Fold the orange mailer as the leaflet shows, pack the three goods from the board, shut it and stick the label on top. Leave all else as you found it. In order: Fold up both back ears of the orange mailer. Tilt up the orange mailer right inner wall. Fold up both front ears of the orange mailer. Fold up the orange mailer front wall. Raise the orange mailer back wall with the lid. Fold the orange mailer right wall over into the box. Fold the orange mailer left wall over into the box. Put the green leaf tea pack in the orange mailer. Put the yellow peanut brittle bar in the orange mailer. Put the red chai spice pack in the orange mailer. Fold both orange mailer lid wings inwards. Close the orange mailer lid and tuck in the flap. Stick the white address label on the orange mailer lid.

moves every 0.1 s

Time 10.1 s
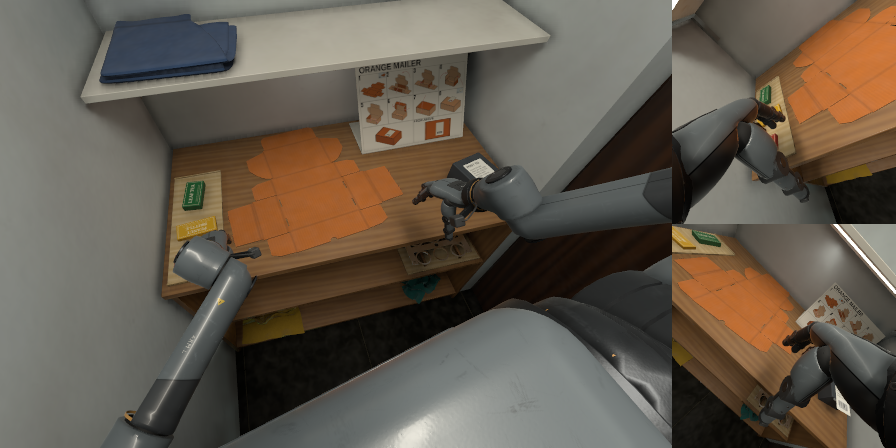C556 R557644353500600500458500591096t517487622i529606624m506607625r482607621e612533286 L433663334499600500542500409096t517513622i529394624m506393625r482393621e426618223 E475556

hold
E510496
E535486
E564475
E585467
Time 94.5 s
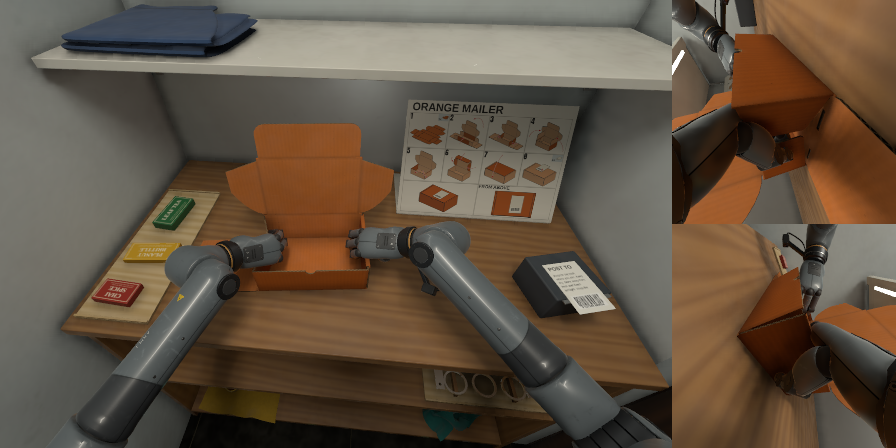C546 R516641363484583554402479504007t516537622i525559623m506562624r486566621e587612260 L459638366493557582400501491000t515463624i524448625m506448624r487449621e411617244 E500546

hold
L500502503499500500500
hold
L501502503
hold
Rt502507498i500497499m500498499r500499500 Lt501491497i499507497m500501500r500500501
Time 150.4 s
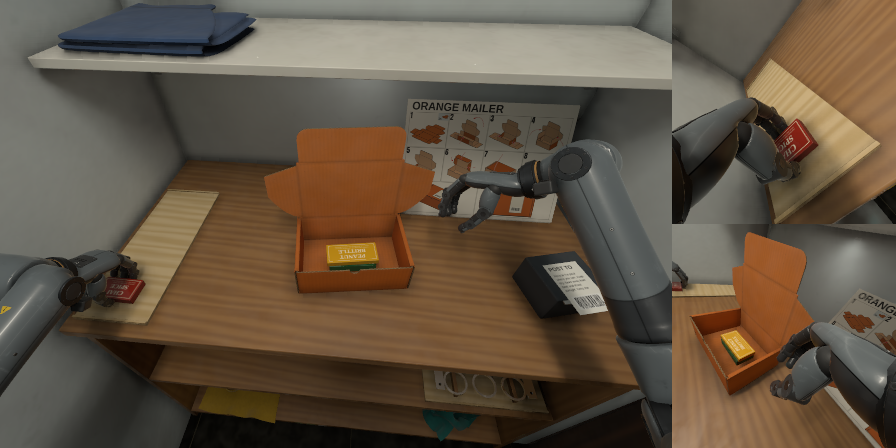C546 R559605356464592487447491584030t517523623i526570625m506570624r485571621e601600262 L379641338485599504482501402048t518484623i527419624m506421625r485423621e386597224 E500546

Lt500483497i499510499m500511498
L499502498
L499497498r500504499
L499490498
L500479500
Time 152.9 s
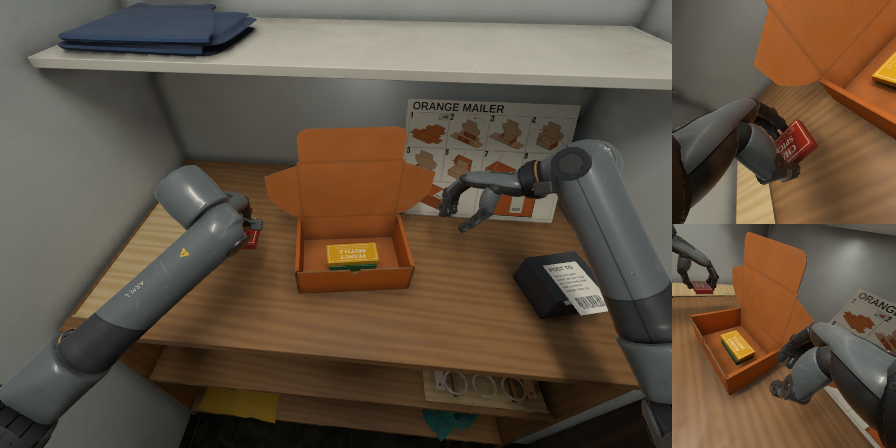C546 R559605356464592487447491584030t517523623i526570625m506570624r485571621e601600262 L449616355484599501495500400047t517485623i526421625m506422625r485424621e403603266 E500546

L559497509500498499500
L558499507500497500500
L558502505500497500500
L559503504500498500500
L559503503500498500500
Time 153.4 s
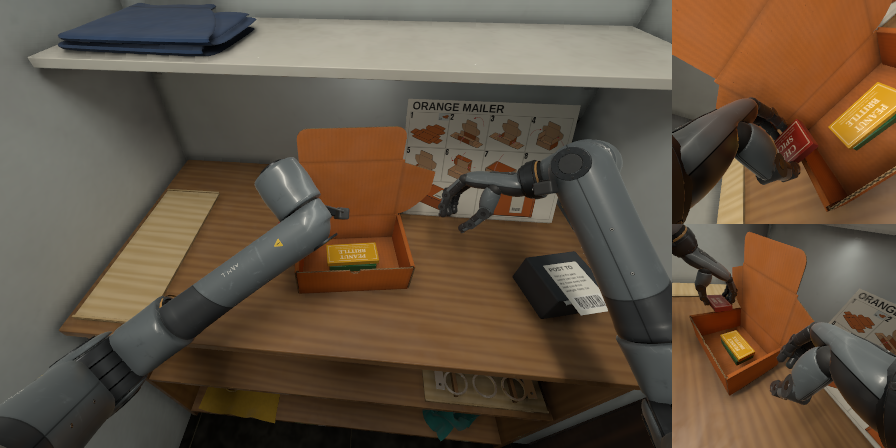C546 R559605356464592487447491584030t517523623i526570625m506570624r485571621e601600262 L481617359484599500500500400047t517485623i526421625m506422625r485424621e424604282 E500546

L558503503501497500500
L559503504501497499500e543490519
L555503503500498499500e534482522
L534502502500499500500e518484516
hold
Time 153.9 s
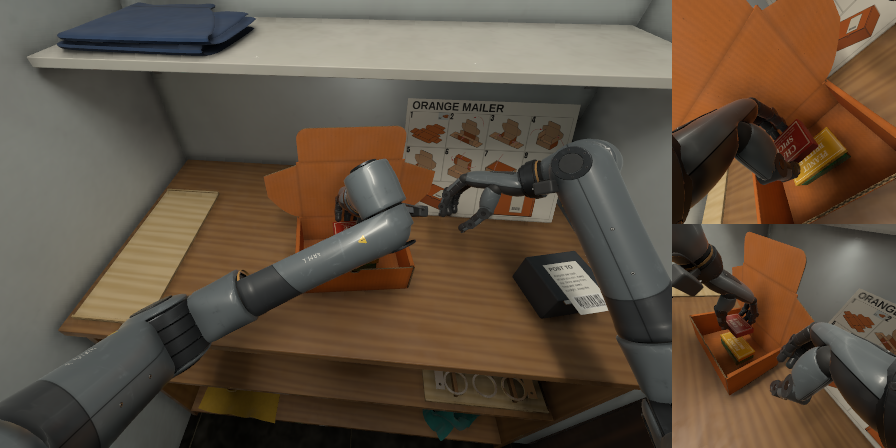C546 R559605356464592487447491584030t517523623i526570625m506570624r485571621e601600262 L508618361484599499505500400047t517485623i526421625m506422625r485424620e443597292 E500546

L499500500
L498499499
hold
hold
L500518500e495501499
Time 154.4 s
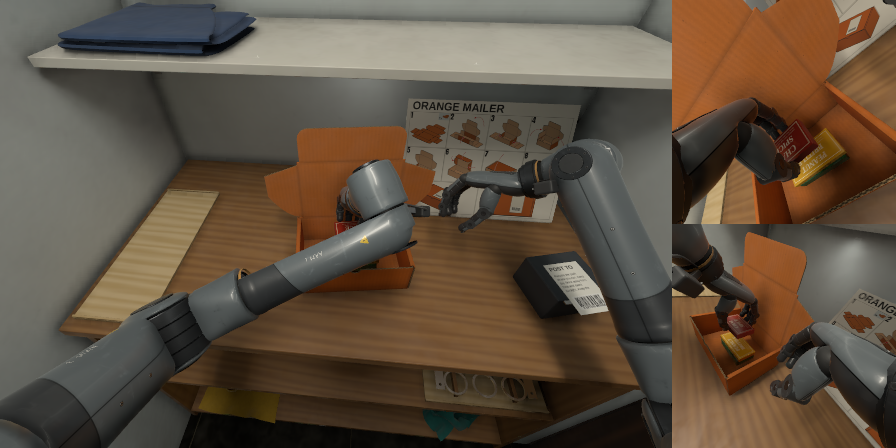C546 R559605356464592487447491584030t517523623i526570625m506570624r485571621e601600262 L509618361484599499505500400047t517485623i526421625m506422625r485424620e443597292 E500546

L500536500t500481497i500507499e494505495
L499541500e496509492
L500534500t500486498i500505499m500507498r500502500e499509493
L501519500t500495500i500502500m500503500r500501500e499505496
L501507499t500501500i500499500m500499500r500499500
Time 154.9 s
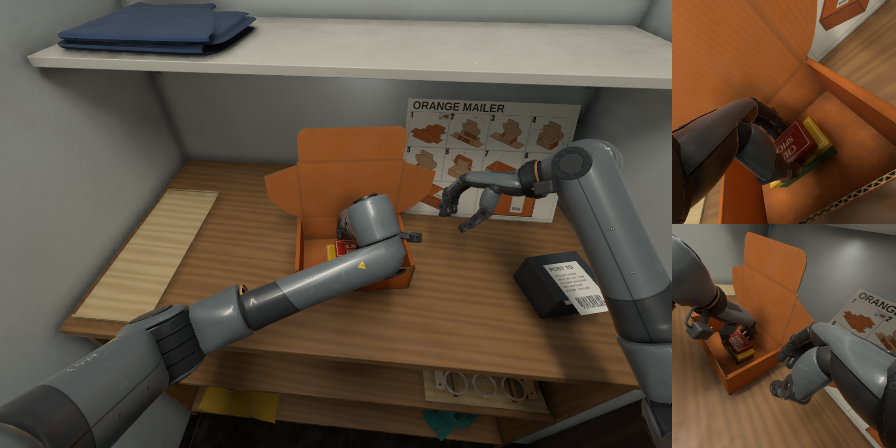C546 R559605356464592487447491584030t517523623i526570625m506570624r485571621e601600262 L509634361484599500505501400047t517486623i526421624m506422625r485424621e441600289 E500546

Li500498500m500498500
Lt501501500i500498500m500498500r500498500
Lt501502500i500497500m500498500r500498500
Lt501506500i500495500m500494500r499493500
Lt500506500m500494500r499492500
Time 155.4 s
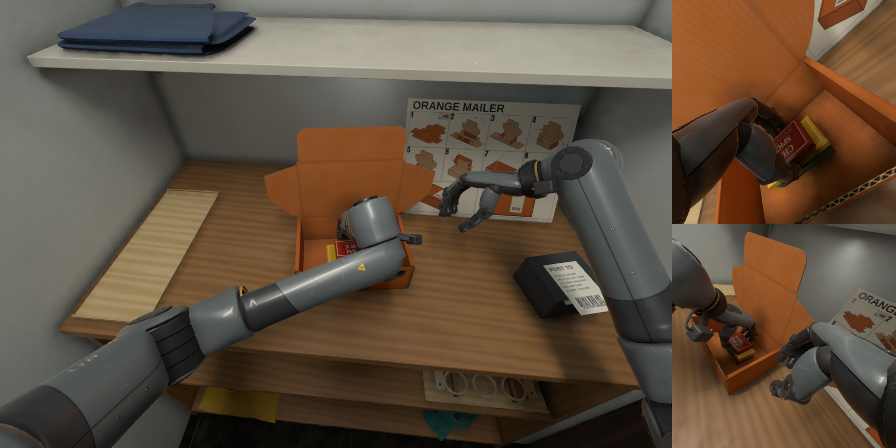C546 R559605356464592487447491584030t517523623i526570625m506570624r485571621e601600262 L509635361484599499505500400054t517489624i527417625m506419625r484420621e441600289 E500546

L499499500t500504500
hold
hold
hold
L500481499
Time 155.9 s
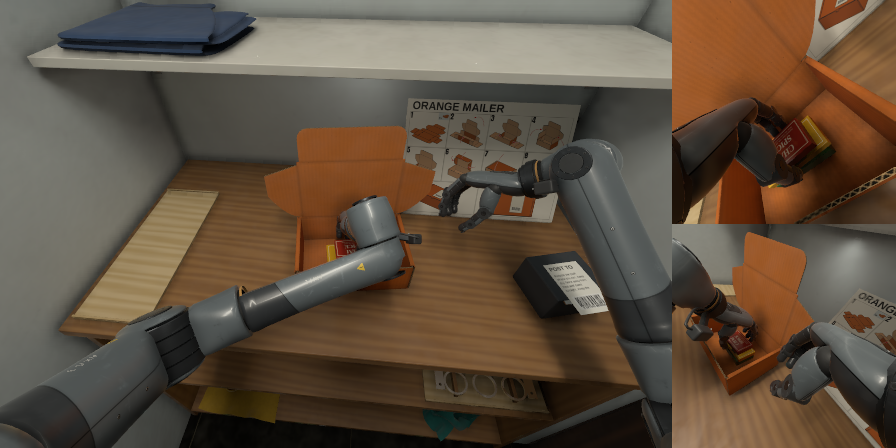C546 R559605356464592487447491584030t517523623i526570625m506570624r485571621e601600262 L508634361484599499505500400062t517493624i527414625m506414625r484414621e441600289 E500546

L499464497
L497458492
L493464487
L490469479
L488475475e489501497
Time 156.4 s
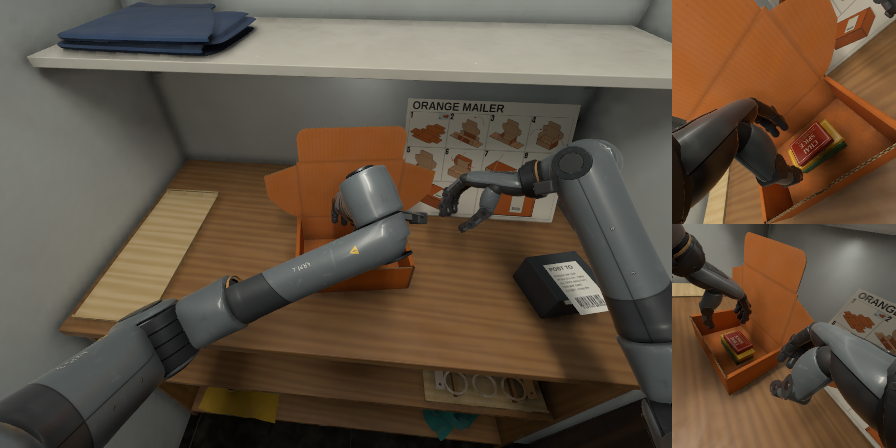C546 R559605356464592487447491584030t517523623i526570625m506570624r485571621e601600262 L505615354485599500505501400062t517493624i527414625m506414625r484414621e439598290 E500546

L492486482e492501498
L497496493
hold
hold
hold
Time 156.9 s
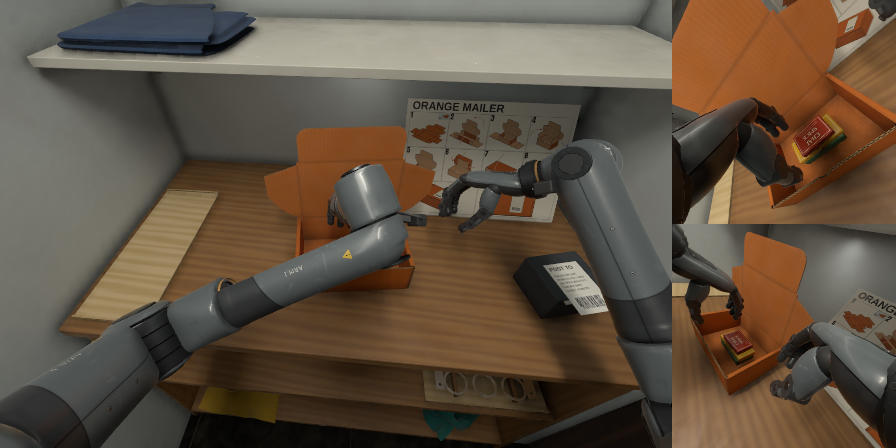C546 R559605356464592487447491584030t517523623i526570625m506570624r485571621e601600262 L504613351484599499505500400062t517493624i527414625m506414625r484414621e437599290 E500546

Lt500502501i500497501m500499500r500501500
Lt500508500i501493501m500494500r501515496
Lt500515499i501485500m500486500r503534482
Lt500517498i501486499m500482500r503543459
Lt500513498m500485499r502531455
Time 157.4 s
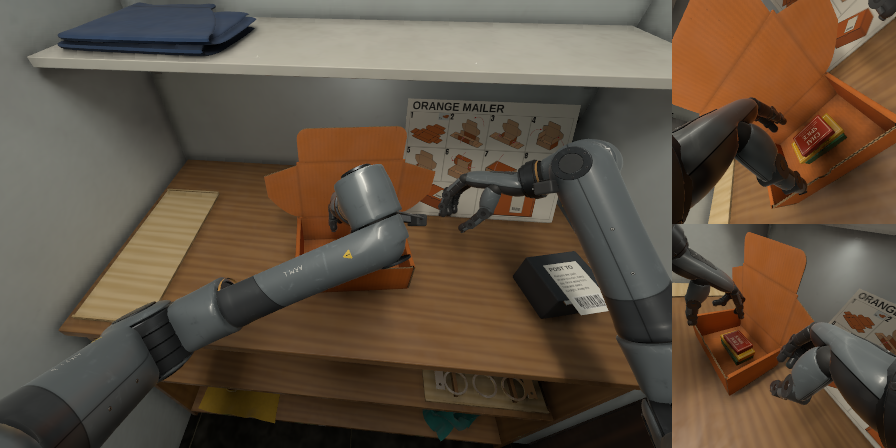C546 R559605356464592487447491584030t517523623i526570625m506570624r485571621e601600262 L504613351484599499505500400094t517509623i529398625m506399625r487454593e437599290 E500546

Li501494498
hold
Lt500501500r500501494
Lr500499495
Rt500497501i500504501m500502501r500499500
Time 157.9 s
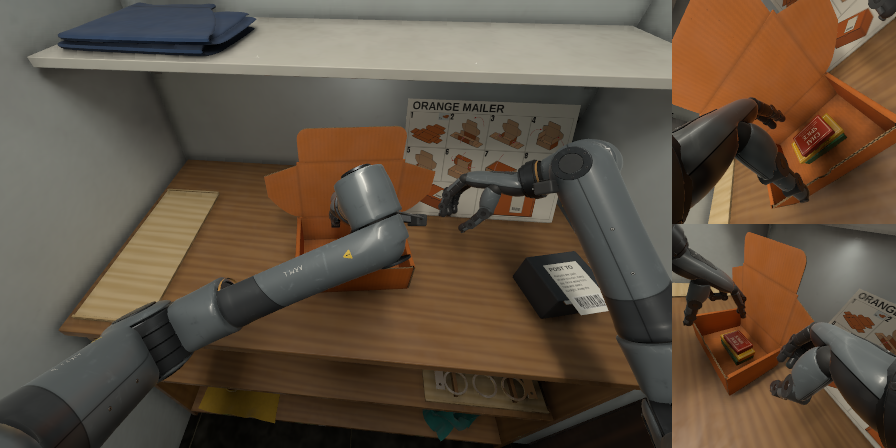C546 R559605356464592487447491584030t517523623i526570625m506570624r485571621e601600262 L504613351484599499505500400096t517513622i529394623m506393624r487460568e437599290 E500546

Rt499487502i501515502m500510502r501490495
Rt500476501i503528500m500523502r502477479
Rt500471498i503529498m500527501r502471460
Rt500475496m500527498r501481454
Ri501510498r500492470
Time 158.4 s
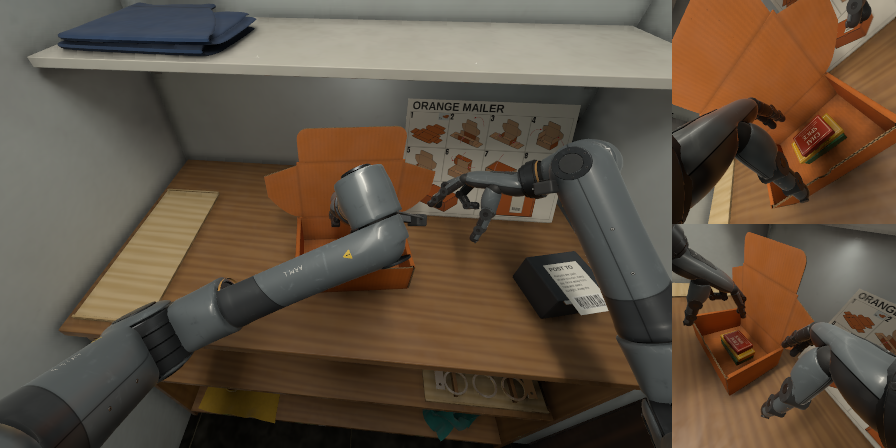C546 R559605356464592487447491584094t517492623i529603624m506601626r487540576e601600262 L504613351484599499505500400096t517513622i529394623m506393624r487459567e437599290 E500546

Ri500504498m500509498r500501486
Rr500500494
hold
hold
hold
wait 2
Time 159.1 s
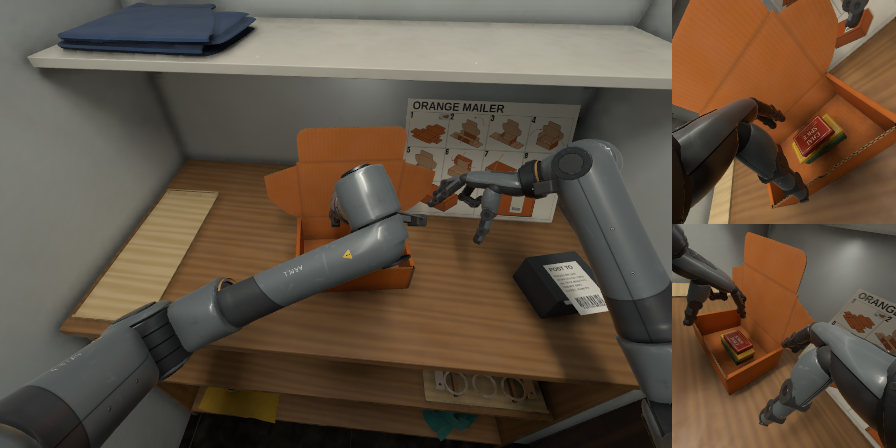C546 R559605356464592487447491584096t516487621i529602625m506607624r487540567e601600262 L504613351484599499505500400096t517513622i529394623m506393624r487459567e437599290 E500546

R500499503499501501500t501502501i500502499m500499500 L496499500500500499500i500501501m500501500
R504495517496509505500t500514502i500496500m500493500 L474493503500499492500t500494502i499511502m500507501
R508491533492517510500t500519502i499491500m500488500 L450488506501499484500t500489501i498517501m500512500
R509490541491521512500i499492499m500488500 L437486507501500480500t500488501m500512500
R508490542491523513500t500512500m500488500 L436485506501500480500t500488500i499510499m500511499e453511464
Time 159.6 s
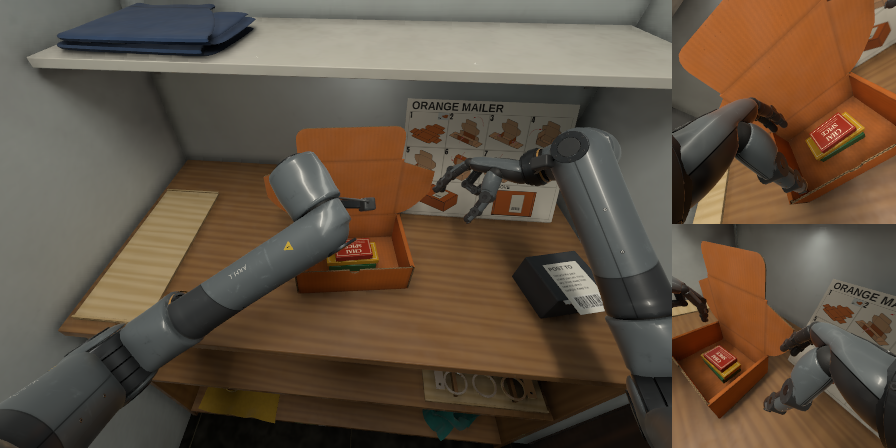C546 R562601368450586487466494594074t517504624i528592626m506596624r487540567e598598269 L488609353504600500505500400079t517503624i528410625m506404625r487459567e422604281 E500546

R510490541492524514500t500513500i500495499m500488500 L438485506501500480500t500488500i499510500m500512500
R511490538494522513500t500516500i499490500m500488500 L440485506501500481500t500487500i499514500m500512500
R507494524496514508500t500514500i499488500m500488500 L442487509501499481500t500487500i499513500m500512500
R502498508i499489500m500488500 L447488514501499480500t500489500i499511500m500512500
R500500501t500501500i499489500m500488500 L457491523501500480500t500490500i500505500m500512500
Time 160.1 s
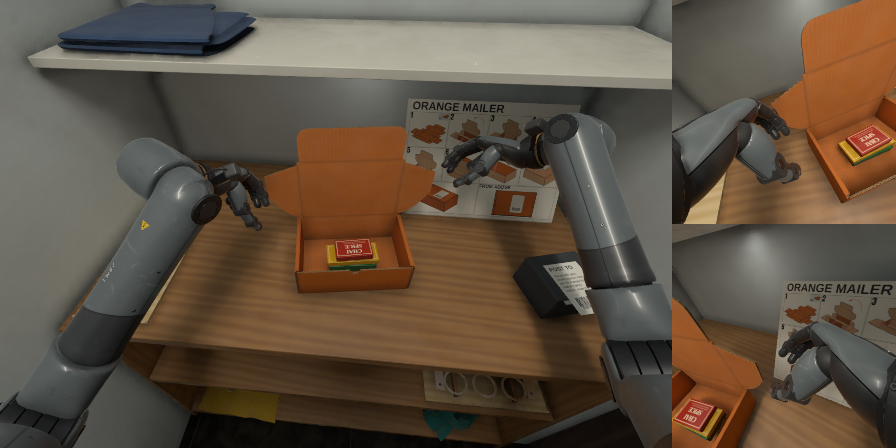C546 R565597383433574496494501600040t517522624i527579625m506578624r487540567e594595277 L458601358540592502505500400045t517485624i526426624m506421624r487459567e407608264 E500546

Rt500501500i500495500m500495500 L470493533501500481500t500491500i500504500m500505500
Rt500501500i499494500m500496500 L484496544501499481500t500498500m500505500
Ri500498500 L493498548501499482500t500497500m500502500
Rt501510498i500494499m500495499r500500498 L498499531501499489500
Rt500502500i500498500m500499500r500500499 L500499511501499496500t500491498i500504499m500504499r500500498
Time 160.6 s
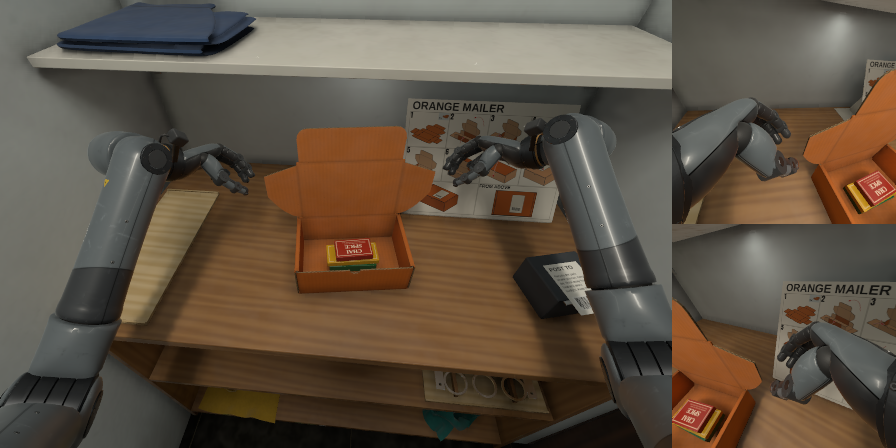C546 R565598383433574496495500600030t517525623i526571625m506570624r487540566e594595276 L449598377567575503505499400031t517478624i526430624m506430624r487459567e411605271 E500546

Rt500499500r500500501 Lt500498500i500500501m500501500r500501500
Rr500500501 L501500499t500493499i500503500m500503499r500500499
Lt500503501i500498501m500498501r500500501
R497500500 L504501501
R480500498 L520500501i500498500
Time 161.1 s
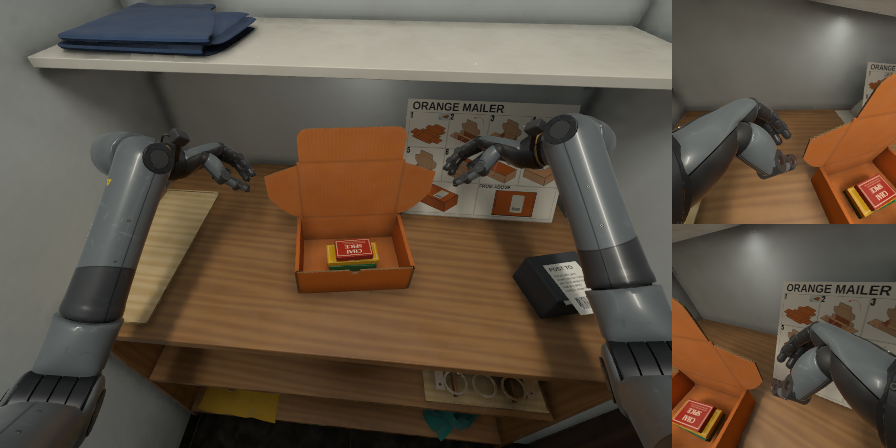C546 R564597383433574496495500600030t517524623i526570625m506570624r487540567e594596276 L450598378567574503505500400027t517474623i526431625m506431625r487460566e412606271 E500546

R463500496 L537499501
R464500496 L536499501
R474500498 L526500501
R487500499 L513500501
hold
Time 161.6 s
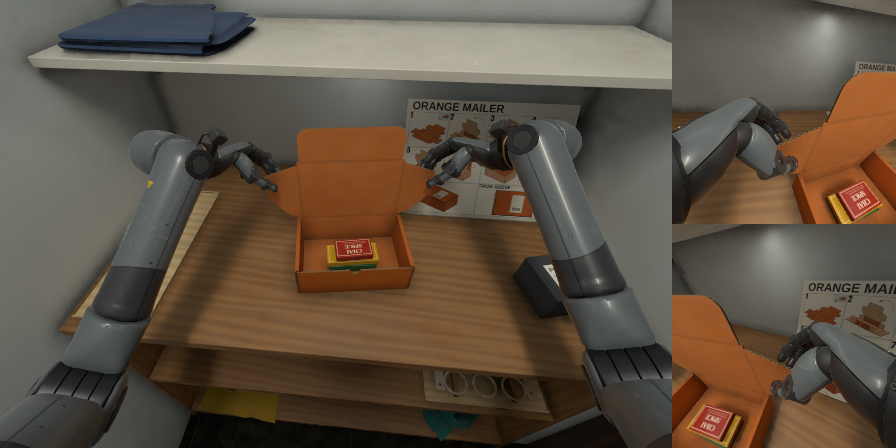C546 R550597382433574496495500600030t517524623i526570625m506570624r487540567e590599276 L465598378567574504505500400029t517476624i526430625m506430625r487460566e417607274 E500546

hold
Rt500503500i500496500m500498500 Lt500496500i500503500m500503500
Rt500505500i499494500m500495500 Lt500494500i500505500m500506500
Ri499494500
Rt500504500i499494499m500495500 Lt500495500i500505500m500506500
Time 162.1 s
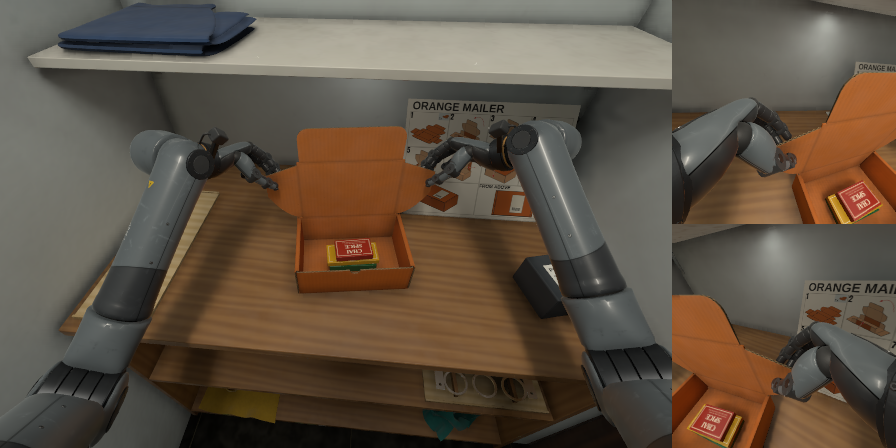C546 R550597382433574496495500600020t517528623i525564625m506566624r487540567e590599276 L465598378567574504505500400019t517471624i525435625m506435625r487460566e417607274 E500546

Rt500503500i499494499m500495500 Lt500496500i500505500m500506500
Rt500503500i499494500m500495500 Lt500496500i500505500m500506500
Rt500504500m500495500 Lt500496500i500505500m500506500
Rt500504500i500496500m500495500 Lt500495500i500505500m500506500
Rt500504500i499494500m500495500 Lt500495500i499505500m500506500
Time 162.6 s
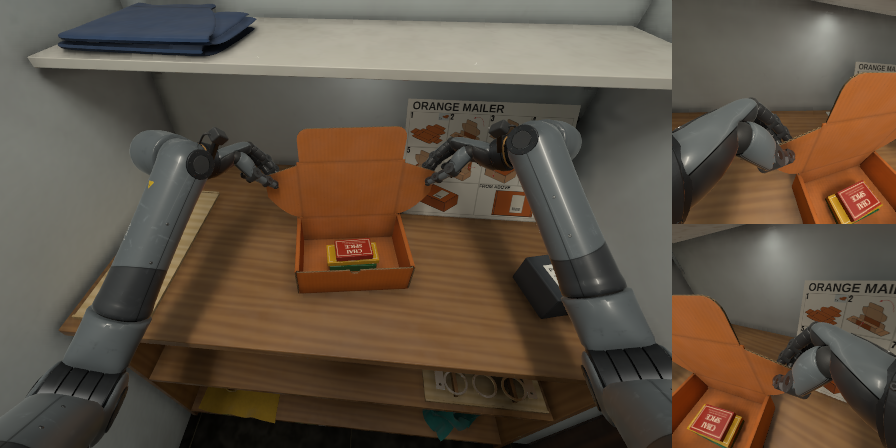C546 R550597382433574496495500600008t517533623i524557625m506558625r487540567e590599276 L465598378567574504505500400005t517465624i524442625m506444625r487460566e417607274 E500546

Rt500504500m500495500 Lt500495500i499506500m500506500
Rt500504500i500499500m500495500 Lt500495500i499506500
Rt500504500m500495500 Lt500495498i500502499m500503498
R500500500t500505500 Lt501485494i500505497m500507495r500500498
Rt500505499i500495499m500498499 Lt503476489i499509494m500511492r500500497
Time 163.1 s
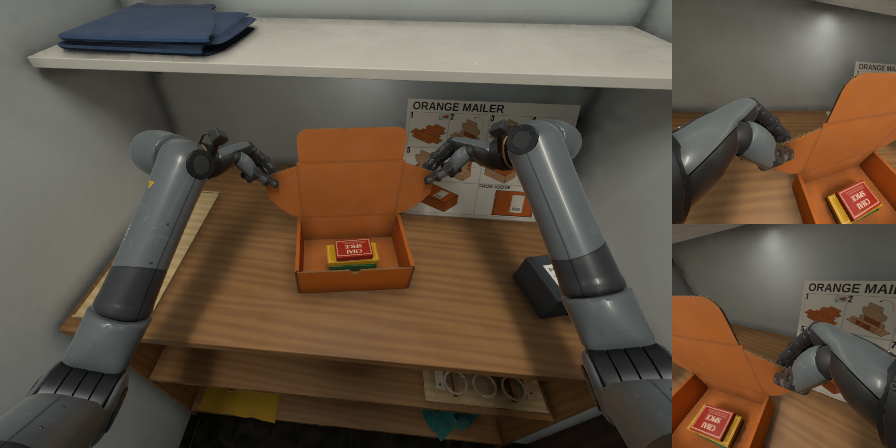C546 R550597382433574496495500600001t517537624i524555625m506553625r487540567e590599276 L465598378567574504505500400000t517461623i524446624m506447625r487460565e417607274 E500546

Rt501514495i499490497m500494496r500500498 Lt503475489i499511495m500512493
Rt503522490i499486495m500489493r500500497 Lm500513493r500500497
R500500499500501500500t503524489i499486494m500488493 L500499499500499500500r500500497
R500500496500508500500t503524489i499485494m500487493r500500497 L500500496500492500500
R500500493500515500500r500500497 L501500493500485500500r500500497
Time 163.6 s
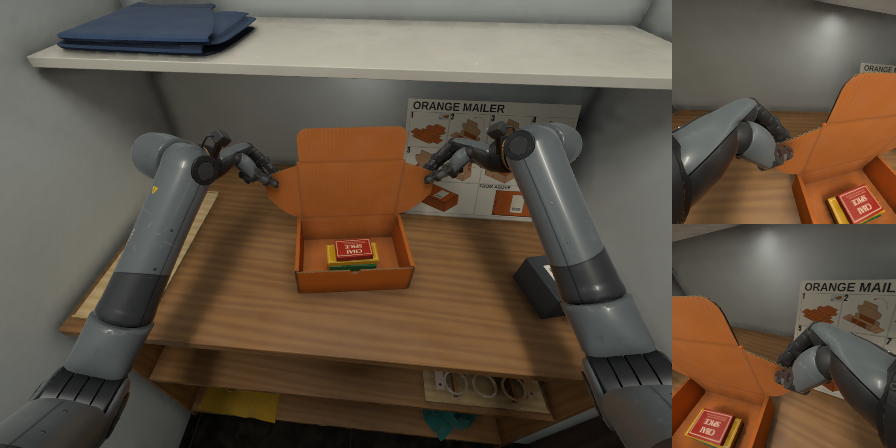C546 R550597381433574501502500600000t517539623i524553625m506553624r487540563e590600274 L465598377566574509513500401000t517461623i524447624m506447624r487460561e418608272 E500546

R500500489500518500500e495518481 L501499490499482500500
R499500489500519500500r500500497 L502500489499481500500
R497500489500519500500 L503500489500481500500t504477490r500499498
R496500489500519500500 L504500489500482500500
R495500488499518500500t505524489r500501498 L505499489499482499500
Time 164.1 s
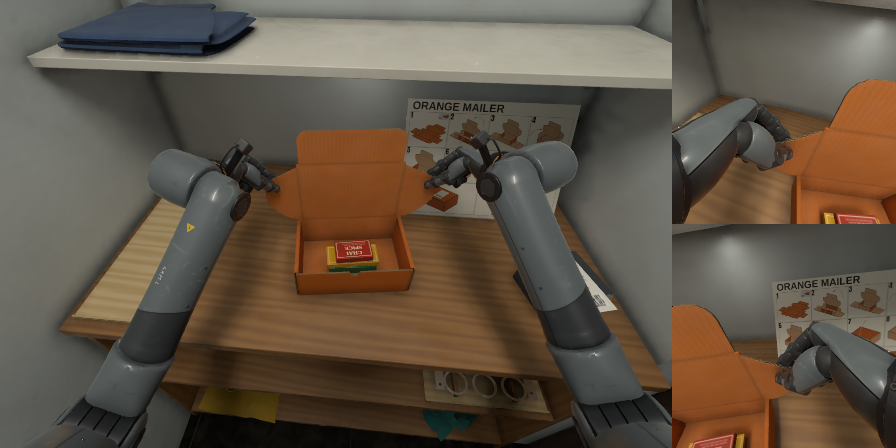C546 R549597376438574525537500593000t515539623i524551625m506553625r487540560e587609265 L466598373559575531546500411000t516461623i524447624m506446625r487459558e423614265 E500546

R494500489498518501500 L507499489498481498500t505477490m500515492r500499498
R492500489497519501500 L509500490498481498500
R491500490497519501500m500485492r500501498 L511500491497482498500e517503500
R490500491497518502500 L512500492497482498500e508499506
R490500492497517503500 L511500493497482497500e506497509
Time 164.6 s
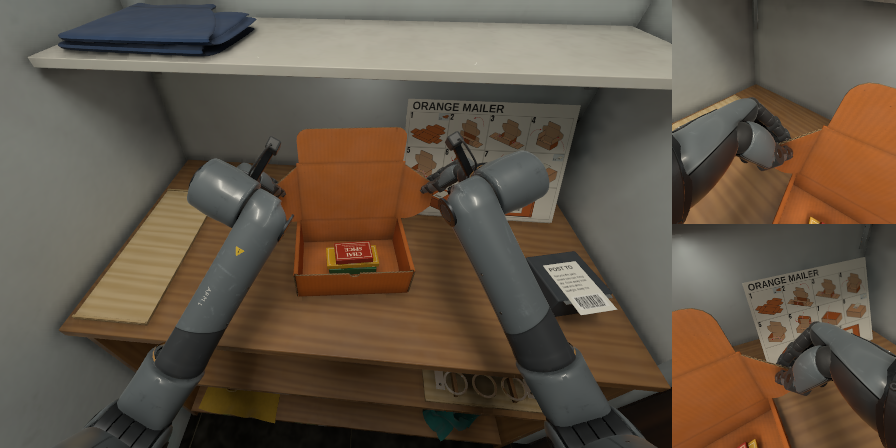C546 R547597371447574542566505575000t516539623i524552625m506553625r487542557e579614262 L469598368548574547574495433000t516461623i524447624m506447625r486458556e431617264 E500546

R490500494497514503500 L509501495497486497500e509498508
R491500496497511503500 L508501497497490497500e505496509
R493500497497509503500 L507501497497491496500e500495510
R493501497497509503500 L507501498497491496500e505496509
R491500496496512504500 L509501497496488496500e520499506
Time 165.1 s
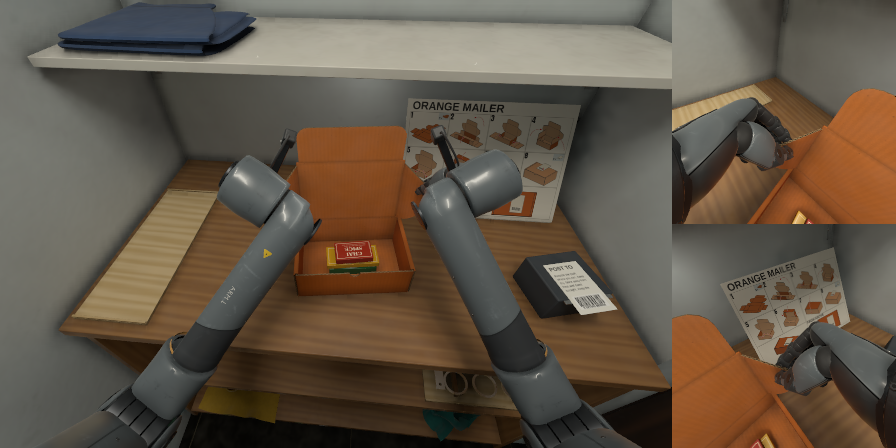C546 R544597369453574549580512558000t516538623i524551625m506553624r487542557e573615264 L472598366542573554586488450000t517461623i524447624m506447624r486458556e433615268 E500546

R489500495496514505500 L511500496496486494500e528500505
R487500496496515506500 L513500496496485493500
R487500496496516506500e487497511 L513501497497484493500
R486500496497515506500e494495512 L513501498498485494500
R487500497498513505500e493496509 L513501498498487495500t505475489r500499500
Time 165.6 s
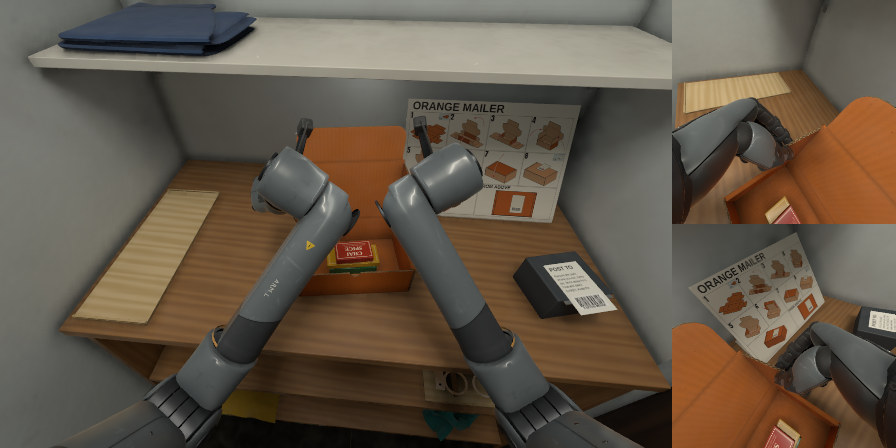C546 R539597367461572557592524532000t516537623i524551625m506552624r487542557e566615268 L477597365533572561594476477000t517462623i524447624m506447624r486458556e447614271 E500546

R490502495500508503500t506526489i499488495m500487493r500501500 L512502496500492497500
R492504492503502502500 L510505493502498498500
R493509486506499501500 L507509486506501499500
R495513482509499501500 L507514482509501499500
R496517479511499501500e507516458 L506518479510501500500
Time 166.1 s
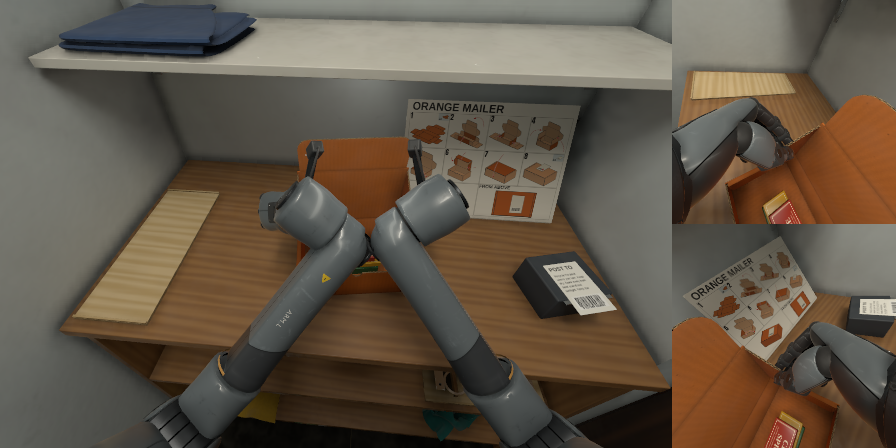C546 R537600360464564567593522529000t517537623i524552625m506552624r486543556e566618261 L480601358529564571596478480000t517462623i524447624m506446625r486457556e447618265 E500546

R497521478511498502500e509514451 L505522479511502500500
R498525480511498502500 L504526480511502500500
R499527481512498501500 L503529482511502499500
R499529483512498501500 L503532484511502500500e474506468
R498530487511498501500 L503533487511501500500e474502474
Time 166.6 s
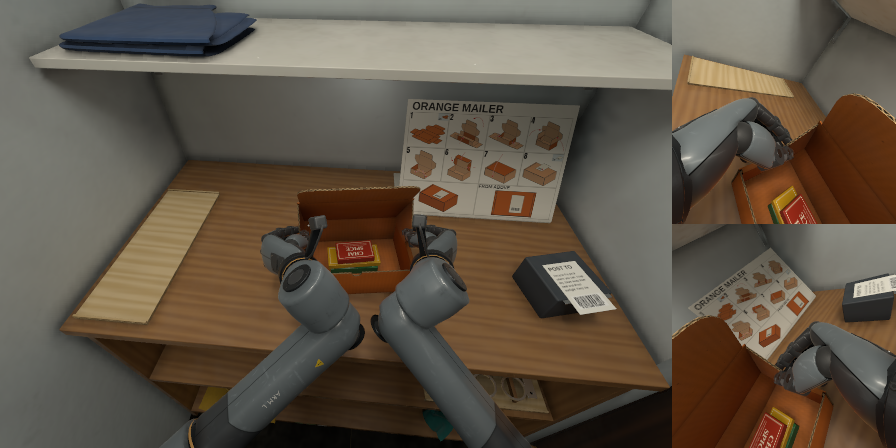C546 R538611351463546581593515534000t516537623i524552625m506552624r486543556e573622235 L480612349529545584596485475000t517462623i524447624m506446625r486457556e435623247 E500546

R498529490510498501500 L502532491510501500500
R498527493509498501500t504520492i499490496m500491495 L502530494508502500500t504481492i499507497m500511494
R498519496505498501500t501507498i500497499m500497499 L501522498504502500500t501493498i500502499m500504498
Rt500499500i500501500m500501500 L501512501t500501500i500499500m500499500
Rt500499500i500501500 Lt500501500i500499500m500498500
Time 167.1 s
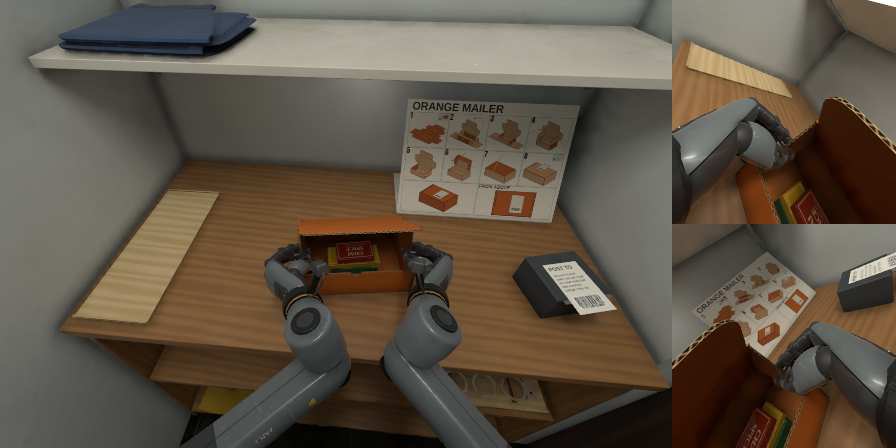C546 R537620347461536585592512537002t516535624i524553625m506553625r486543556e576621223 L481620345530535589596488473001t517463624i524446624m506445625r486457556e428623240 E500546

Rt500499500i500502500m500502500 Lt500502500i500498500m500498500
Rt500498500i500502500m500502500 Lt500502500i500498500m500497500
Rt500495500i501507500m500507500r500499502 Lt500505500i501494500m500493500r500501502
R500501501t501492500i501513499m500513499r500499505 Lt500507500i501490500m500489499r500501505
Rt501495500i501512499m500511500r500497507 Li501489500r500501505
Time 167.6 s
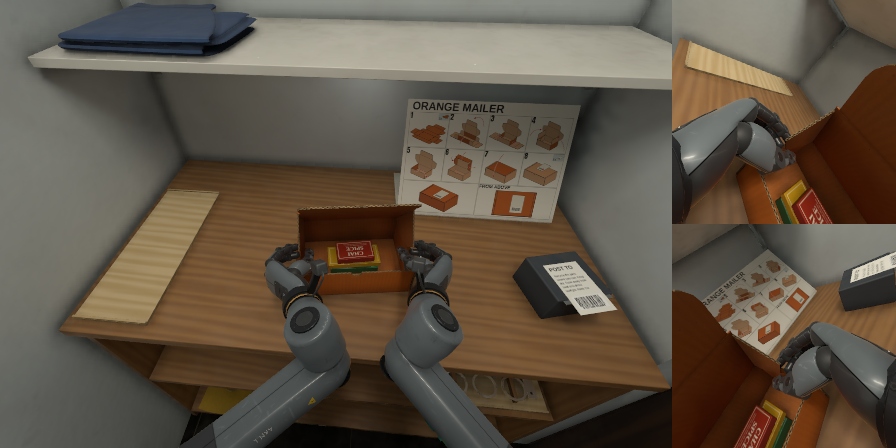C546 R537620347461537584592513537017t516529624i525563625m506563624r487542560e576621223 L481621346530536588595488472016t517469624i525437624m506436624r487458559e428623239 E500546

Ri501509498m500505500r500498507 Lm500496500r500501505
Ri500501500r500499505 Li500499501r500501505
Ri500498500r500500503 Li500502501m500502500r500501504
Ri500497501 Lm500501500r500501504
Ri500498500r500500501 Li500502500
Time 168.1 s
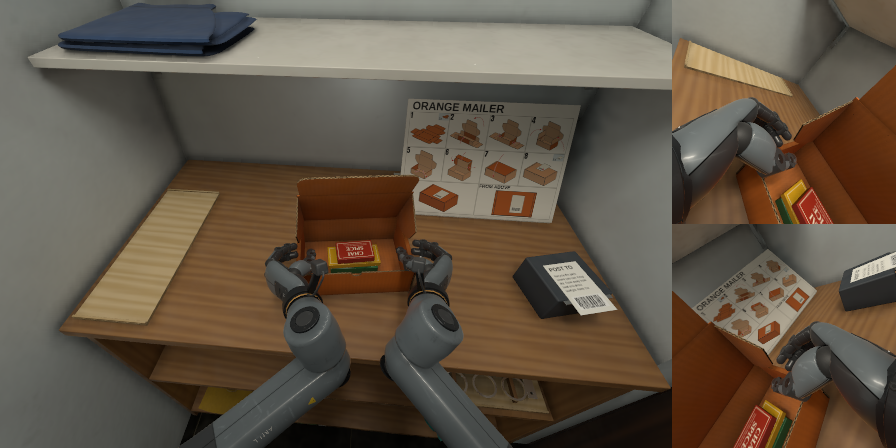C546 R537620347461537584592513537021t517528624i525566625m506565625r487540566e576621223 L481621346530536588595488472020t517471624i525434625m506435625r487459566e428623239 E500546

hold
Ri500499500
hold
R501499498 L499499498
R505496490500500499500 L495496489499501501500
R512493483499499498500e514493485 L489493480498502501500
R522491485497497497500e523489486 L477490481497503503500
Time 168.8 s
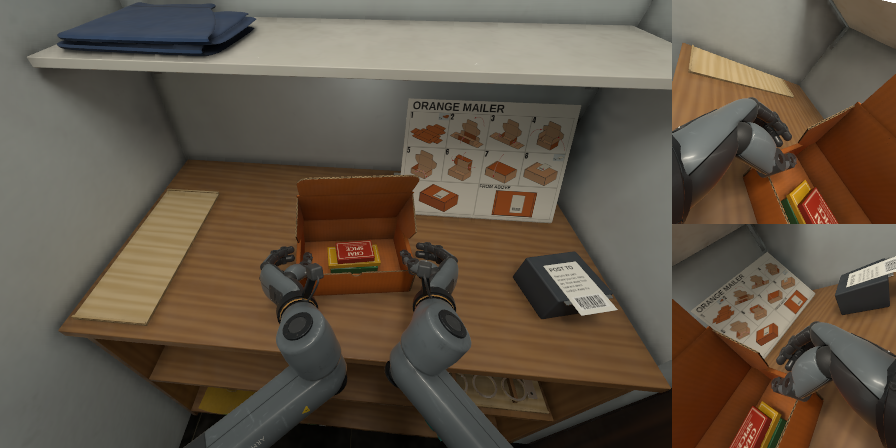C546 R540619343461538584592512538021t517528624i525565625m506565625r487540566e579619219 L479619341531538587595488471020t517471624i525435625m506435625r487460567e425622235 E500546

R532490492495495496500t500498500i500503500m500503500e529486490 L465489487494505505500t500497500i500503500m500503500
R539490501492492493500t500492500i501508500m500508500e537481498 L457490497490509508500t500495500i499506500m500505500e461486489
R542490508489489489500t500487500i501514500m500514500e546475508 L454490504486513512500m500505500e456481496
R540490512486486486500t500483500i502517500m500517500e551467518 L459490508484517515500t500495500i499506500m500505500e457477506
R536488513485483483500t500482500i502518500m500518500e553459524 L464491511483520516500t500496500i499506500m500505500e458473514
